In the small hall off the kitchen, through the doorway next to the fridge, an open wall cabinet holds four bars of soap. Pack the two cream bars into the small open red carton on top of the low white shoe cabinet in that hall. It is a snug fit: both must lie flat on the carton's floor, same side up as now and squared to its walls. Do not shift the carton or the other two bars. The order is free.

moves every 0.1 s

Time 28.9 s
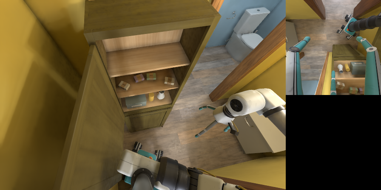C561 R592671299500600500406500533175t500404700i583548700m417548700e626593217

R498499499
R498501499
R498505499e496502495
R498512500e491504494
R498519500e487508493
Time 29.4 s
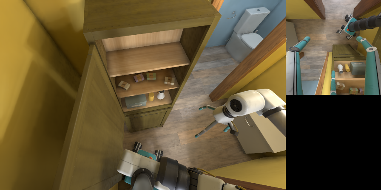C561 R592672298500600500406500533175t500404700i583548700m417548700e624592216

R498526499e488514493
R499532500e490518494
R499533499e492521495
R499531500e493522496
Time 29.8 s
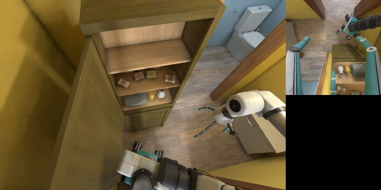C561 R592673298500600500405500533175t500404700i583548700m417548700e620587215

R498527500e495524496
R498526500e495524496
R498527499e496525497
R499526499e496525497
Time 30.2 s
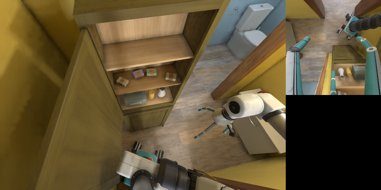C561 R591673296500600500406500533175t500404700i583548700m417548700e617585213

R499527500e497525497
R499527500e497525498
R498525500e497525498
R498526499e497525498
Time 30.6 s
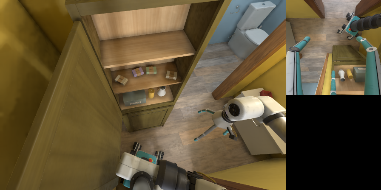C561 R591674294500600500406500533175t500404700i583548700m417548700e615584210

R498525499e497525497
R498525499e496525497
R499525500e495525497
R499524500e494525496
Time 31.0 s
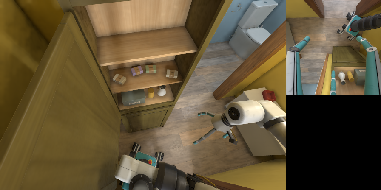C561 R589674290500600500405500533175t500404700i583548700m417548700e611583206

R498520499e493524495
R498513498e492517495
R498506498e494509495
hold
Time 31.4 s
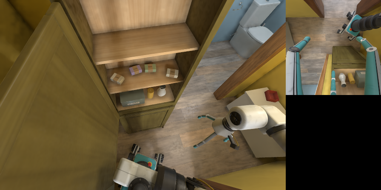C561 R588671285500600500406500533175t500404700i583548700m417548700e607580199

hold
hold
hold
Rt500502499i497498500m503498500
Rt500507501i484491505m508496502
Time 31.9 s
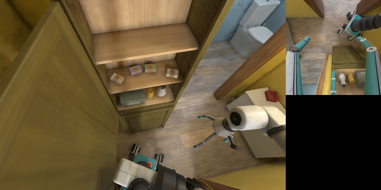C561 R588671285500600500406500533175t500404699i583548700m417548700e606579199

Rt500508501i481489506m508495502
Rt500511502i481489505m509495502
Rt500509501i480489504m507496501
Rt500509500i480489502m506497500
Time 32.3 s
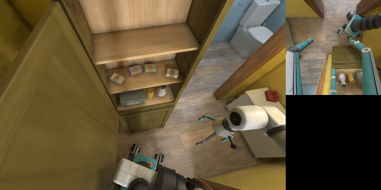C561 R588671285500600500406500533144t500417701i559534706m428541702e606579199

Rt500508500i480489501m506497500
Rt500509500i482490500m506497500
Rt500510500i486492499m506496500
Rt500509499i489493498m506496499
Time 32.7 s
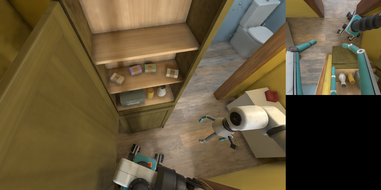C561 R588671285500600500406500533112t500428701i536521707m436537702e606579199

Rt500508499i493495498m505497499
Rt500508499i494496498m506497499
Ri494497497m506496499
Ri494497497m506496499
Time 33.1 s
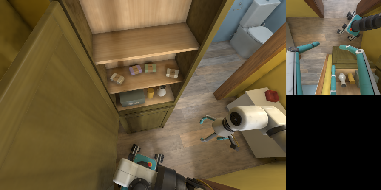C561 R588671285500600500406500533092t500439700i527515704m443533701e606579199

Ri495497497
Ri495497497m502499499
R498498499
R497498499
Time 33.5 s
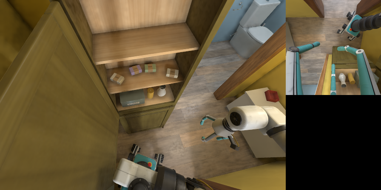C561 R588671285500600500406500533083t500439700i520511700m447530699e606579199

hold
hold
hold
hold
B503498504
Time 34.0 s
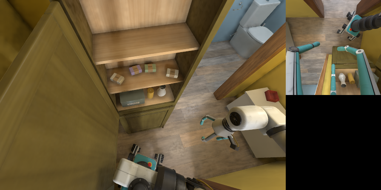C561 R587671285500600500406500533083t500439700i519511700m447530699e606579199

B511490514
B522480528
B532471541
B539466551
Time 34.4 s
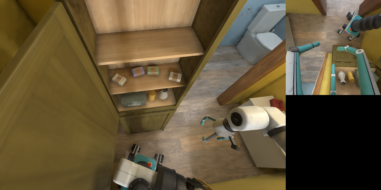C561 R590671284500600500405500533083t500439700i519511700m447530699e610580199

B544463556
B544463556
B540467551
B533473542
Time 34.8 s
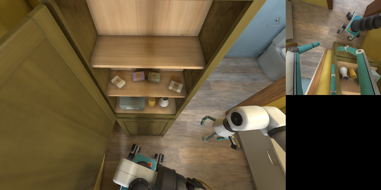C561 R588672284499600500406499533083t500439700i519511700m447530699e608579202

B524481530
B512491516
B500493511
B489484521
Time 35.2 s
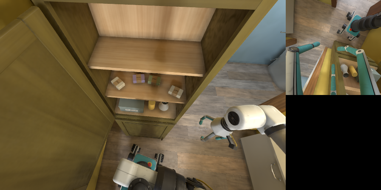C561 R585671285500600500406500533083t500439700i519511700m447530699e603578200

B480470537
B474459549
B473455554
B475458551
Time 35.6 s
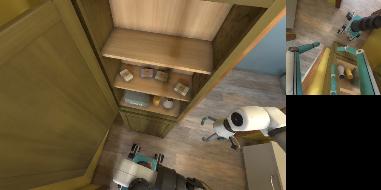C561 R590671284500600500405500533083t500439700i519511700m447530699e610580198

B480469540
B488484523
hold
hold
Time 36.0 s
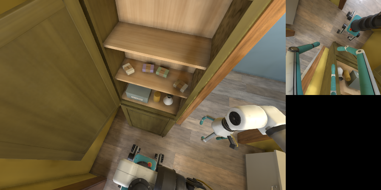C561 R585672286499600500406499533083t500439700i519511700m447530699e601578202

hold
hold
R503499497
hold
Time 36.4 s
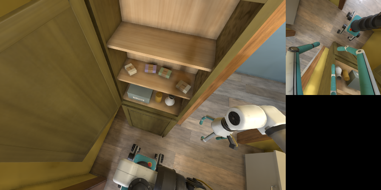C561 R587671285500600500406500533083t500439700i519511700m447530699e606579199

hold
hold
hold
hold
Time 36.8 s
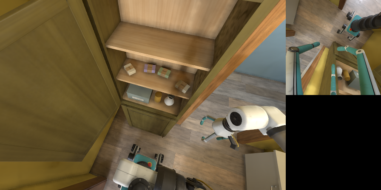C561 R587671285500600500406500533083t500439700i519511700m447530699e606579199

hold
hold
R499497499501499500500
R500496498501498501500
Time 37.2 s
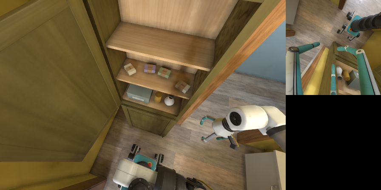C561 R587671285500600500405500533083t500439700i519511700m447530699e606579199

R501494497502497501500
R501492496503496501500
R502490495504495501500e507513480
R502488494505493502500e508515477
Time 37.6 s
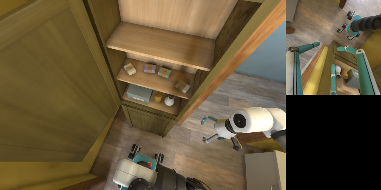C561 R588669284498600503404498529083t500439700i519511700m447530699e607581195

R502487493506492502500e509519474
R502485492507491502500e511522472
R502484491508489502500e512526470
R502483490509487502500e513529469
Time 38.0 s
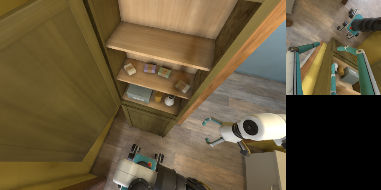C561 R589665282495599510402493519083t500439700i519511700m447530699e610587187

R502483490510485502500e514533469
R501483489511484502500e516538470
R500483490511483502500e517541472
R499483489512481501500e518544474
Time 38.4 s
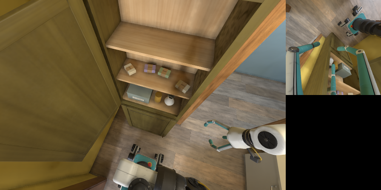C561 R590660280491598519401490504083t500439700i519511700m447530699e614598178

R498483489513479500500e519547477
R497483490514477499500e520550480
R495483490514475498500e521552485
R494483491515473497500e522554491
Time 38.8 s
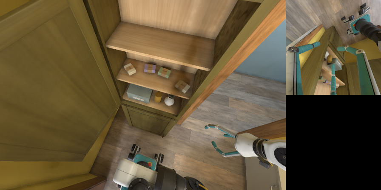C561 R589654278484593532403491476083t500439700i519511700m447530699e620612172

R492484492515472496500
R491484492516470495500
R489484493516469493500e524551509
R488484495517468491500e525551515
